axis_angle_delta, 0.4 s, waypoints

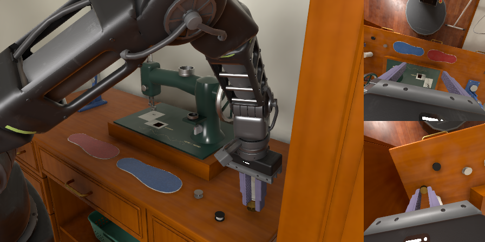R 540 -343 41, 18 0 -98, 0 100 0, 22. L 523 99 312, 0 0 -100, 0 100 0, 110. Camera -31 -630 515, 69 61 -40, 66 -75 -1

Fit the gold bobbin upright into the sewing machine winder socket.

right position: -0.3 3.9 7.3; rotation: 0.22 0.68 0.69 0.2; gripper: 1.8
left position: -0.7 2.7 0.0
